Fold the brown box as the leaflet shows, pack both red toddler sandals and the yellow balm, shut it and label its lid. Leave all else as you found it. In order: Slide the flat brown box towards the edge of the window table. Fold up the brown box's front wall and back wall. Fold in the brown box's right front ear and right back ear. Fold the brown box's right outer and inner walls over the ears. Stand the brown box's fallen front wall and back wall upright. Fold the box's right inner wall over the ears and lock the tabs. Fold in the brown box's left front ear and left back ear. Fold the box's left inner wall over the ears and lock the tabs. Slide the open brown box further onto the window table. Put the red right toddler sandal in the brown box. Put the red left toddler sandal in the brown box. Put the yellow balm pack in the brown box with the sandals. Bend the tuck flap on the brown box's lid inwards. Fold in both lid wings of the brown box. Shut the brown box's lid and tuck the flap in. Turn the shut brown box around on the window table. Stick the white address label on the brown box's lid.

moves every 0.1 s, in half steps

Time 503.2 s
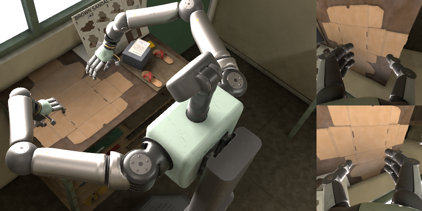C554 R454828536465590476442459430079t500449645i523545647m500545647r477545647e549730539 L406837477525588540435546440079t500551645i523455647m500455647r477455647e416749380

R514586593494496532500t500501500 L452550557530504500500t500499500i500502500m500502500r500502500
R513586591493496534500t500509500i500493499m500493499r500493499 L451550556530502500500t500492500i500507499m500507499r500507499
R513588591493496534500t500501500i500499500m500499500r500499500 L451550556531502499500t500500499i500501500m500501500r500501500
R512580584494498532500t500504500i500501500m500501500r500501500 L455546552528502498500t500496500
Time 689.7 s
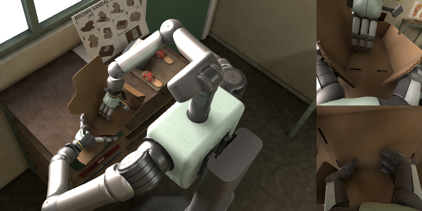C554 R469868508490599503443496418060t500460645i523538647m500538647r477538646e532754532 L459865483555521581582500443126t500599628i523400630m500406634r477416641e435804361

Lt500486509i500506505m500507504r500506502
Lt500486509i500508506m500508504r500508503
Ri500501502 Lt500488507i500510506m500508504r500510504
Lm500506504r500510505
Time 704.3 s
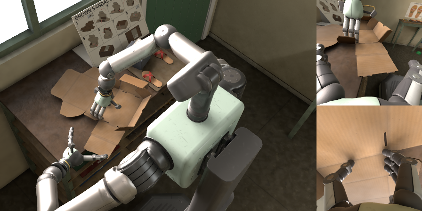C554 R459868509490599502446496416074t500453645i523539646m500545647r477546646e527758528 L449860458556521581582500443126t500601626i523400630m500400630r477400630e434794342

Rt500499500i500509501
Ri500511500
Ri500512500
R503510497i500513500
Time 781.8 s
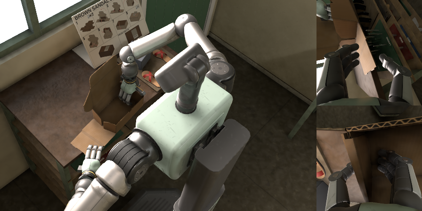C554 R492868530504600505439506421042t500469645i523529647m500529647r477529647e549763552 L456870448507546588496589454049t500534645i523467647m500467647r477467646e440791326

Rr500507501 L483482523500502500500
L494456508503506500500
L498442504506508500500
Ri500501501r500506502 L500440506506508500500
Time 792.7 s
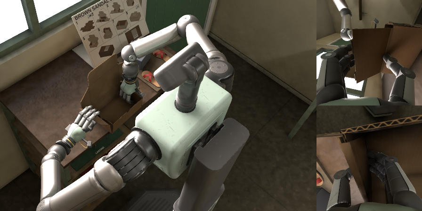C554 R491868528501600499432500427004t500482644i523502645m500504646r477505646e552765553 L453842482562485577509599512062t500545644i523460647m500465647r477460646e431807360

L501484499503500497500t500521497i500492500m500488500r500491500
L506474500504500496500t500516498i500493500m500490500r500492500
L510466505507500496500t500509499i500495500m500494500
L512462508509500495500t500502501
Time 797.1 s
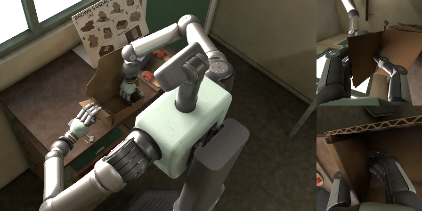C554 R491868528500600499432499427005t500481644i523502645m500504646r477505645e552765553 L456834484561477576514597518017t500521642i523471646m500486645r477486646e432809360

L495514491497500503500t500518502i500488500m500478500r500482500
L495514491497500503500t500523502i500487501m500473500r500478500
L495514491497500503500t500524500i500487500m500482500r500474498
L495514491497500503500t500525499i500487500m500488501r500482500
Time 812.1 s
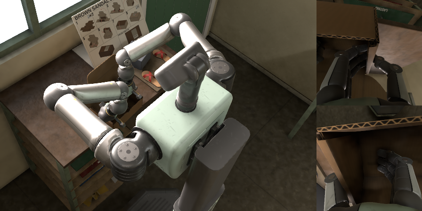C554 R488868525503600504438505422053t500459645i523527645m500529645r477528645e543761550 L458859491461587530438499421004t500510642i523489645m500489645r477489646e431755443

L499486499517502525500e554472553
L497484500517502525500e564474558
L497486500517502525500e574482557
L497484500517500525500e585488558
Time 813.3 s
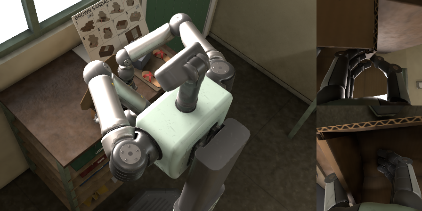C554 R488868525503600504438505422053t500459645i523527645m500529645r477528645e543761550 L456853493439562549436498423004t500510642i523488646m500488646r477500642e463747464

hold
L499498499
L499498499
hold
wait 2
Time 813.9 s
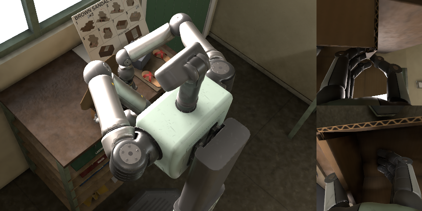C554 R488868525503600504438505422053t500459645i523527645m500529645r477528645e543761550 L456853493439562549437498423004t500510642i523488646m500488646r477500642e463747464

L500506497
L500512497
L499514499
L499514499
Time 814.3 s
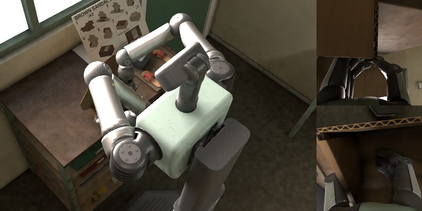C554 R488868525503600504438505422053t500459645i523527645m500529645r477528645e543761550 L456855493438562549436498423004t500510642i523488646m500488646r477501641e463749464

L500516497e493518498
L503518497t500484493i500516493m500514494r500493504e493520498
L501520499r500488507e494518500
L501522499r500485509e497518497
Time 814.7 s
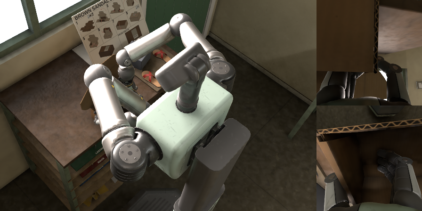C554 R488868525504600504438505422053t500459645i523527645m500529645r477528645e543761550 L456857493438561549436498423004t500510643i523488646m500488646r477509636e463752464

L503522497t500482491i500512496m500512495r500490507e500516497
Le499512499
hold
L501518499t500482490i500515495m500514495
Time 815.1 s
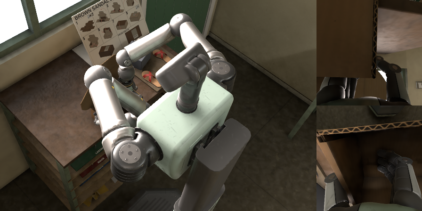C554 R488868525504600504438505422053t500459645i523527645m500529645r477528645e543761550 L456857492438561550436498423004t500509643i523487647m500487646r477514633e462753464

hold
hold
R507512502t500502500i500503501r500503501 L504510499t500486493i500512496m500512496r500490507
R510506505t500506500i500501501m500500501r500501501 L507502499497498497500t500495498i500504499m500504499r500496503
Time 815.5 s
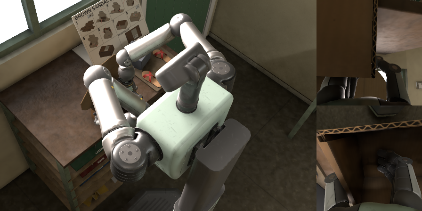C554 R488868525504600504438505422053t500459645i523527645m500529645r477528645e543761550 L456857492438561550436498423004t500509643i523487647m500487647r477514633e462752464

R510502505503498497500 L506502500t500501500i500500499m500499500r500500499
R510498505503498497500t500507500i500502501m500501501r500502501 L504502502499500499500i500499500r500500499
R508496500t500503500i500506501m500505501r500506501 L504502499t500500499r500498500
Ri500507501m500506501r500506501 Lt500500499i500498500m500498500r500496502
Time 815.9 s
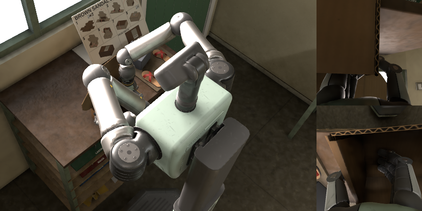C554 R489868527504600504438506421047t500464645i523529646m500529646r477529646e544761551 L456857493438562548437498422008t500511644i523486647m500486647r477515631e462752463

Ri500504500m500504500r500506500 Lt500502500i500496500m500497500r500494503
R500500497r500504500 Lt500507500i500493499m500494499r500483508
R500498497r500501500 L500498497t500511501i500495500r500471513
Rr500499500 Lt500509501r500469513
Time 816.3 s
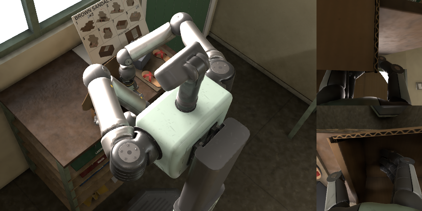C554 R490868526505600505438507422051t500465645i523533647m500533646r477535646e544760551 L456856493438562549437498422017t500516644i523480647m500481646r477506635e462751464

Lt500505501r500461513
Lr500462511
Rt500502500m500499500r500499500 Li500501499m500501500r500458510
Rt500504500 Lm500503500r500457509
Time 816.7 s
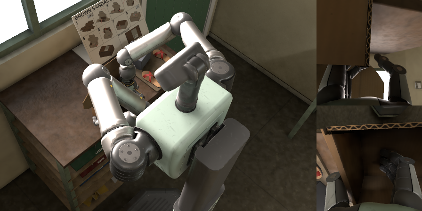C554 R490868526505600505438507422054t500462645i523533647m500534646r477534647e544760551 L455856492438561549437498422028t500521644i523476648m500476647r477494640e462751463

Rt500505500 Li500505498r500455508
Rt500502499i500499500 Li500504498m500504499r500463509
R494494503498500504500t500501499i500496500m500496500r500496500 L510504502492500488500t500499500r500483507
R491486511500500508500i500495500m500495500r500495500 L513494505486498475500t500495499i500506499m500507498r500490506
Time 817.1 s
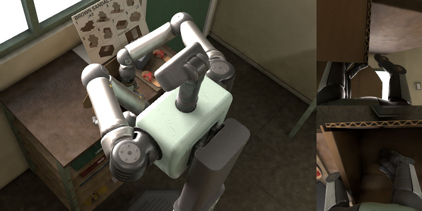C554 R490867527504600505438506422055t500460645i523532647m500532646r477533647e544760551 L456855492440564548438500421030t500521645i523475647m500473648r477490642e459749462

R489486515499498511500t500501500r500495500 L508498506480500469500t500491497i500508498m500509497r500495503
R490488512498498510500t500505500i500499500m500499500r500499500 L503506506477502469500t500489496i500508498m500510497r500496502e402478440
R491490508500500508500t500514498i500496499m500497499r500497499 L499514501476502471500t500503501i500502500m500505500r500488505
R491492508500500508500t500521496i500493498m500493498r500493498 L494520500475502469500t500505502i500498501m500500501
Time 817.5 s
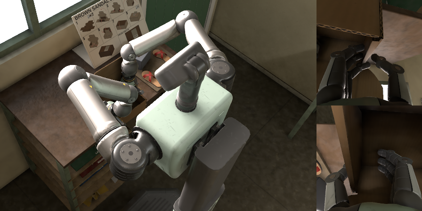C554 R488865530497600504438502421050t500461645i523529646m500528646r477529646e550759553 L456855494455581536439501421018t500513642i523481646m500478646r477499638e441742452

R490494509501500507500t500521495i500492498m500493498 L496522501475504469500i500501501m500503500r500484507
R490494507501500507500t500523494i500493498m500493498r500493498 L500528503476504471500i500504500m500508499r500480508
R487492504503500506500r500495499 L500532503477502472500m500509498r500476510
R484490504504500507500t500525493i500491499m500491499r500491499 L500538500476502471500i500505499m500510498r500469513
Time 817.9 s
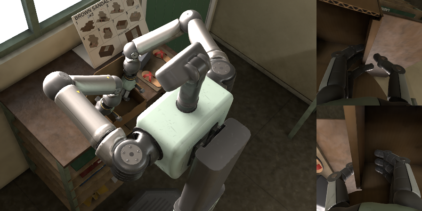C554 R488864533493600506438500421034t500469644i523521644m500521644r477522644e553759554 L455856495471593525439502421024t500519644i523480647m500477648r477507633e431740443

R481488503504500507500i500492499m500492499r500491499 L500544500473502470500i500504499m500509498r500464515
R479490503503500506500t500523493i500492499m500492499r500492499 L499550499472504472500i500504499m500509498r500459517
R469492501503500506500r500495499 L489552499477506478500m500509497r500454518
R497502500499500499500t500517495i500499500m500499500r500498500 L496502501500500500500r500447519
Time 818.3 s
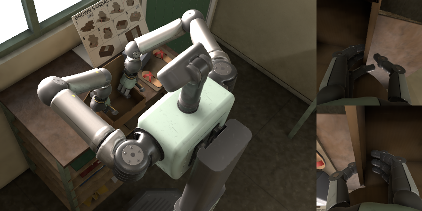C554 R487862535490599509438501422021t500473643i523512643m500512643r477513643e554758554 L454856497487598515438504421022t500520644i523482647m500480647r477509631e427741438

L502504496501498504500m500509497r500444519
Rt500517495i500498500m500498500r500497500 Lr500446512
Rt500516495i500497500m500497500 Lm500511497r500447509
Rr500497500 Lm500513496r500445508
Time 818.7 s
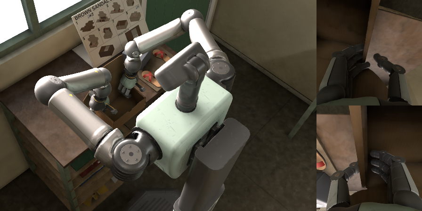C554 R488863535492599508438501422016t500478643i523511643m500511643r477511643e555758554 L453854497483597518440505420024t500520644i523480647m500478647r477496640e427739438

Rt500514496m500499501 L509522495t500502500i500503498m500512496r500442507
R493498495500504503500t500511497i500501501r500501501 L509514495t500505500i500500498m500508496r500440505
R499500499501508504500t500510497m500501501 L510502493t500509500i500495498m500504496
R503498500500510506500 L513492496t500509500i500494498m500504496r500440504
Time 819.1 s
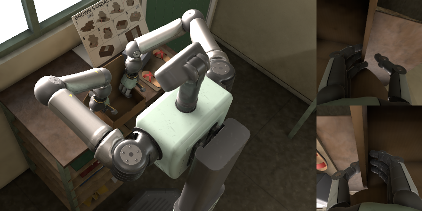C554 R489863536491599509436501424013t500479643i523510644m500510644r477511644e556758554 L453853496483597517440504420033t500523645i523475647m500472647r477490641e427739437

R506498500500510506500t500511497i500499500m500499500r500499500 L517480495r500440502
R503496497 L522452477i500498499r500444500e496462487
R497496494500502503500i500499500r500499500 L525430456m500515497e491444473
R495496491r500499500 L517448463i500503500m500520497
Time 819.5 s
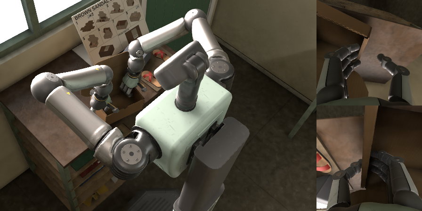C554 R490863537489599509432500427012t500480644i523510644m500510644r477510644e559758555 L455846492484597516440503420048t500529645i523469646m500464647r477471646e426731434

Rt500507498i500495499m500498500r500498500 Lm500506500r500497500
Rt500500501i500499501m500497500 Li500501501m500496502r500529503
Rt500500501m500496500 L500500500i500501501m500493502r500536503
Rt500501500i500499500m500496499r500496499 Lm500494501r500527500
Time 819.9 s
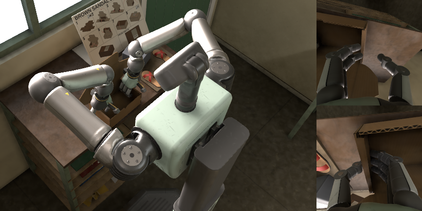C554 R490863536489599509432499427007t500485643i523509645m500510645r477510645e559759555 L456842489485598516439503421035t500530645i523471646m500477646r477451648e426730433

Rt500503500i500498500r500497500 L502498496
Rt500504499 L502498496
R496498501m500497499 L496492493r500503499
R488498511i500498499m500496499r500497499 L488484487
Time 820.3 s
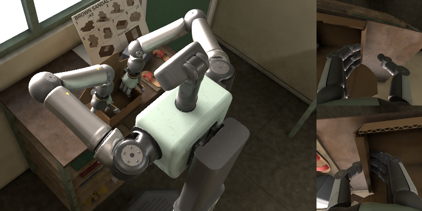C554 R489863537489599509432499427006t500485644i523509645m500509645r477509645e558759555 L456841489485598516439503421040t500530645i523472646m500472646r477471647e425729432

R484498515t500505499 L485478481r500501500
R484500515501498499500 L485478481
R480500513i500498500 L477480481502494493500t500497500i500504500m500503500r500503500
R470498511m500496499r500497499 L467486476504486483500t500496500i500505500m500504500r500505500
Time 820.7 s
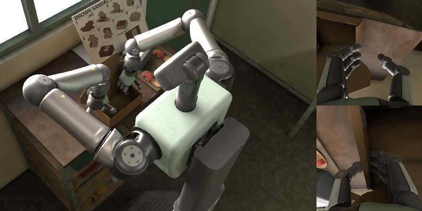C554 R485863541489599509433500426006t500485644i523508645m500508645r477509645e556759554 L452836485487598516441505420039t500530645i523473646m500472646r477472647e422727426

R463498507500502500500 L459490473505482476500t500496500m500504500
R460498507t500506498r500497499 L456492472507480475500t500499500i500501500m500500501r500501500
R463498507m500495499r500496499 L457492474505480476500t500495499i500503500m500502500r500503500e467510419
R464498508t500508497i500498499m500495498r500495498 L457490477505480476500t500498500i500501500r500501500
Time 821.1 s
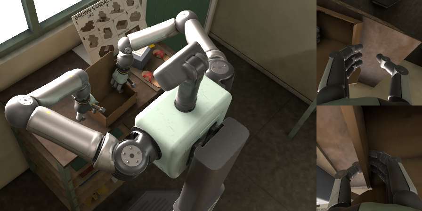C554 R477863543490599509432500427006t500484644i523507645m500508645r477509645e549759553 L443835480502598519455518412033t500526644i523477646m500475647r477476647e413729407

R466498510501502501500t500509496i500497499m500494497r500494498 L460488477505480476500t500496499i500502499r500502499
R464498511t500510496 L460490474504480475500t500500501i500499500m500501500r500500501
R466498510m500493497r500494498 L457492474504480475500r500499500
R464498508500502500500r500494498 L457492477505480476500r500499501
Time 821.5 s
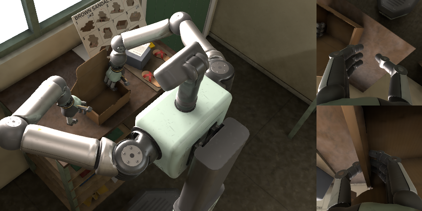C554 R469863545490599510432500427005t500485644i523507645m500507645r477508645e542760550 L434833475517596524474528408029t500524645i523478646m500477646r477477647e408733390

R464498508 L459492475505482476500
R466498510e457498482 L461492476505482476500
R474498507 L473492482505486482500r500501500
L488496492
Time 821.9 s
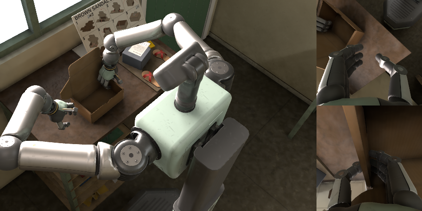C554 R462863547490599510431500428005t500485644i523507645m500507645r477508645e535759547 L426831471528591530490534406030t500525645i523477646m500477646r477476647e407738377

L499498499500498500500
Rt500508497i500498500m500494498r500495498
Rt500506498i500499500m500495498r500496498 L506498500500500500500
hold
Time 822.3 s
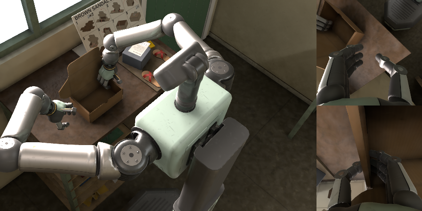C554 R461863547490599510431500428005t500485644i523508646m500507645r477508645e535759547 L425831470529591531492534406030t500525645i523477646m500477646r477477647e407738377

hold
Rr500497499
hold
L504498499
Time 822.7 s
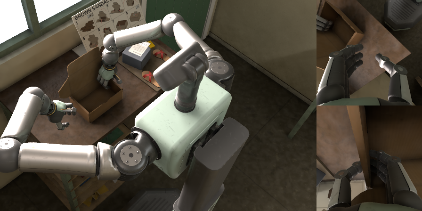C554 R461863547490599510431500428006t500484644i523508646m500507645r477508645e535759547 L425831470529590531492535406030t500525645i523477646m500477646r477477647e407738377

hold
L503498500
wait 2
R506498500t500505499m500496499
R509498498t500501500i500499500m500499500r500499500
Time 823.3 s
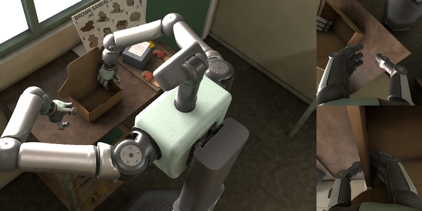C554 R461863547490599510431500428006t500484644i523508646m500507645r477508645e535759547 L425831470529590531492535406030t500525645i523477646m500477646r477477647e407738377

R510496496t500499500i500501500m500501500r500501500
R510490496t500500499i500500499m500500499r500501500
R512462495499500499500i500501500
R515430489497500497500t500500499m500501500
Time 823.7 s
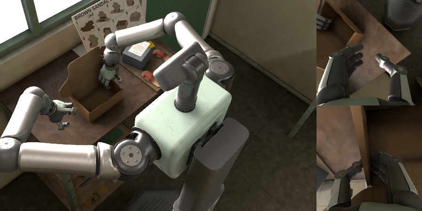C554 R463860547490599509431500428008t500483644i523509646m500508645r477509645e537757549 L425831470529590531492534406030t500525645i523477646m500477646r477477647e407738377

R515412487497500497500t500497500i500503500m500503500r500503500
R522418488496502496500t500498500i500502500r500502500
R547442501493518495500t500494500i500506500m500506500r500507500e526458511 Le500504506
R572470513493536495500t500492501i500512501m500511501r500511501e542452513 Le501496510
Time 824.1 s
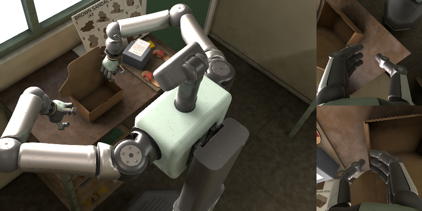C554 R469843545493600507427500432013t500481644i523511646m500511645r477511645e543748551 L425831470529590531492535407030t500525645i523477646m500477646r477477647e407738377

R585482519492546494500t500489500i500514500m500514501r500514501e555458515
R585482519490546495500t500488500i500515500m500515501r500515501e557464513
R587480518490546495500t500487500i500514500m500514500r500514500e562476511
R587482521493548495500t500489500i500512500m500512500r500511500e570490512
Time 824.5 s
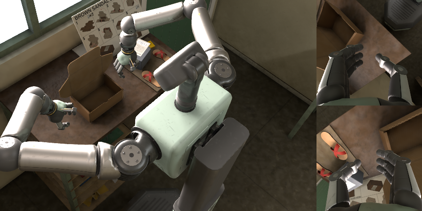C554 R485840549498600503410499457037t500470645i523525646m500525646r477526647e557740554 L426831470529590531492534406030t500525645i523477646m500477646r477477647e407737377

R586490544494548497500t500493500e570504509
R580498567497550500500t500497500i500504500r500504500e573508506
R581502577500552500500t500500501
R583502579500552500500t500501500
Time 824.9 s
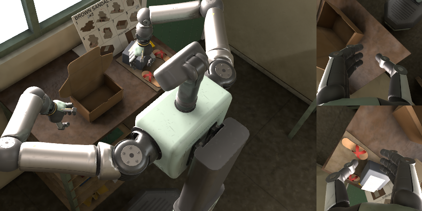C554 R506838563499600500400499499055t500463645i523535646m500535646r477534646e575741556 L426831470529590531492534406030t500525645i523477646m500477646r477477647e407737377

R583500579499552499500
R581500577500552500500
R581500577501552499500
R583500579501552499500e537504493
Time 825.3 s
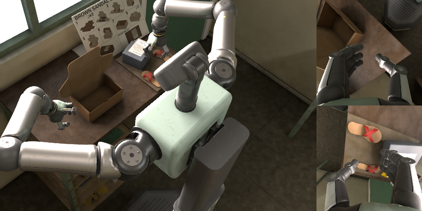C554 R521839578499600500406500534054t500464645i523535646m500535646r477535646e589744555 L426831470529591531492534406030t500525645i523477646m500477646r477477647e407737377

R580500579500552500500e530504494
R573500571500548500500e523506495
R546500542501528499500e507504499
R516498512e496500501
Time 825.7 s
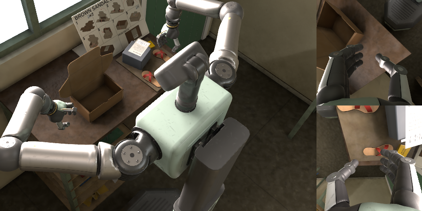C554 R539839595500600499425500566054t500464645i523535646m500535646r477535646e595745553 L426831471529591531492534406030t500525645i523477646m500477646r477477647e407737377

hold
hold
R497496497501500501500
hold
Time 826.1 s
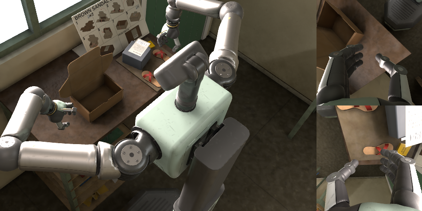C554 R538839595500600500425500566054t500464645i523535646m500535646r477535646e595744553 L425831470529591531492534406030t500525645i523477646m500477646r477477647e407737377

B504497499
R502498496 B513490497
B524481496
B530476495
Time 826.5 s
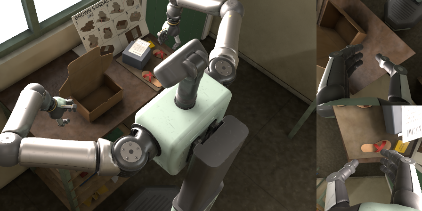C554 R539838601499600501425499567054t500464645i523535646m500535646r477535646e595745560 L425831476529590531491535407030t500525645i523477646m500477646r477477647e406737385

B527478495
B517486496
hold
hold
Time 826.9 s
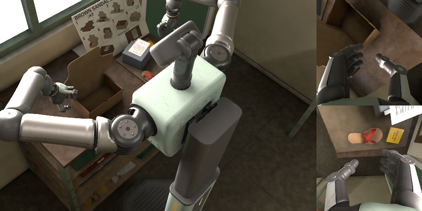C554 R539841615500600499426500567054t500464645i523535646m500535646r477535646e596744570 L424832492530591529490533406030t500525645i523477646m500477646r477477647e404737397

hold
hold
hold
hold
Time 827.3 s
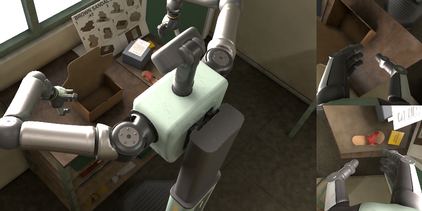C554 R539839611500600500426499567054t500464645i523535646m500535646r477535646e595745569 L424831488530590531490535407030t500525645i523477646m500477646r477477647e404737397

hold
hold
hold
hold
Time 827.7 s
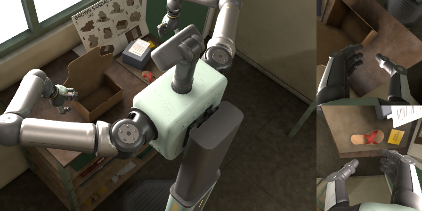C554 R539839612499600500426499567054t500464645i523535646m500535646r477535646e595745569 L424831489530591530490534407030t500525645i523477646m500477646r477477647e404737397

R473526489500508500500t500501500i500499500m500499500r500499500e469518508
R451558483499516499500
R462580483
R482588490
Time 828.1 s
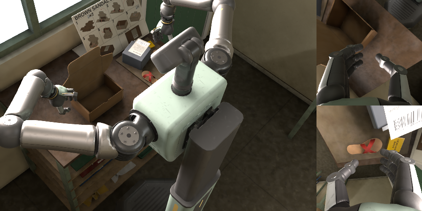C554 R533848610500600499431500572053t500464645i523534646m500534646r477534646e588750571 L424831489530591530490534407030t500525645i523477646m500477646r477477647e404738396

R496578487
R495558486t500502500i500498500m500499500r500498500
R495528489t500505500i500495500m500495500r500495500
R497508494
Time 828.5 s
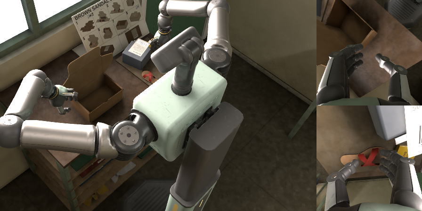C554 R531863607500600499431501572052t500465645i523533647m500534646r477533646e585755572 L424831489530591530490534407030t500525645i523477646m500477646r477477647e404738396

Rt500505500i500495500r500495500
Rt500505500i500495500m500495500r500495500
Rt500505500i500495500r500495500
Rt500505500i500495500m500496500r500500501
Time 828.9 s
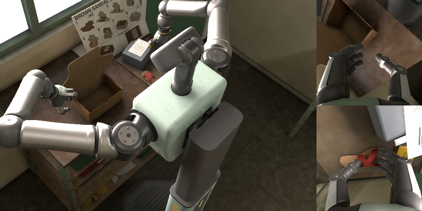C554 R530864607500600500431500572040t500470645i523527647m500528646r477528647e585755572 L424831489530591530490534407030t500525645i523477646m500477646r477477647e404738396

Rt500499500i500499500m500496500r500501500
Rt500499500m500496500
Rm500496501
Rm500496501
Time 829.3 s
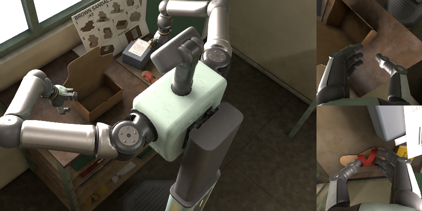C554 R531864607500600500431500572036t500470645i523527647m500524646r477529647e585755572 L424831489530591530490534407030t500525645i523477646m500477646r477477647e404738396

Rm500495500
Rm500494500
Rm500494500
Rm500494500
